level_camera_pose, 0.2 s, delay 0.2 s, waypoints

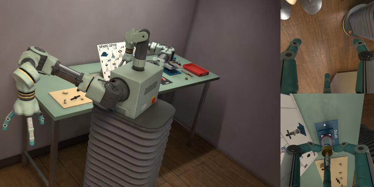R 45 865 2052, 0 100 -3, 2 -3 -100, 32, tips 0 -24 133, 21 12 133, -21 12 133. L -327 730 979, 0 100 0, 47 0 88, 142, tips 0 82 147, 71 -41 147, -71 -41 147. Base. Camera 987, 8 45 89, 98 -18 0
R511716763500600497502497400032t500500500i500500500m500500500 L418682495500600500547500588142t500500500i500500500m500500500 B500500500

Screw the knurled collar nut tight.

R511716763500600497587498451032i500499500m500499500
